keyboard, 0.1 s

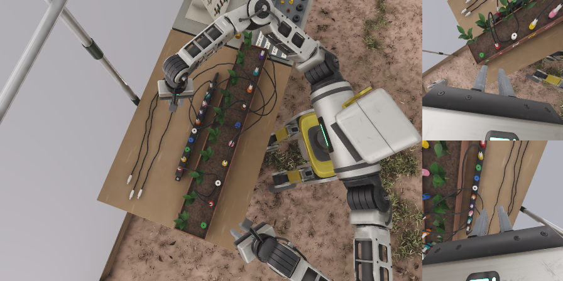R -128 837 310, -14 98 -12, -98 -16 -15, 24. L 86 811 -123, -40 90 19, 83 27 49, 24. Base. Camera 1135, 0 98 20, 100 0 0

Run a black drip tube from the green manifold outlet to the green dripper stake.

L> a1 B 9 0 -3.0
